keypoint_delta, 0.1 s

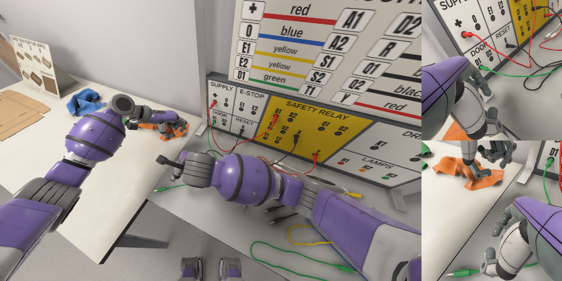R -129 470 223, -55 83 -13, 16 25 95, 11, tips 18 28 106, 18 66 108, 6 44 74, -10 40 66. L -135 447 381, 29 95 -10, -81 19 -55, 11, tips 17 -29 107, 17 -66 108, 7 -44 74, -10 -40 66. Base. Head 0 52. Camera 1361, 0 79 62, 100 0 0

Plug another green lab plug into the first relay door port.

R483510482514510503499499496t500500500i500500500m500500500r500500500 L517498494491502501493503499t500500500i500500500m500500500r500500500 B500500500
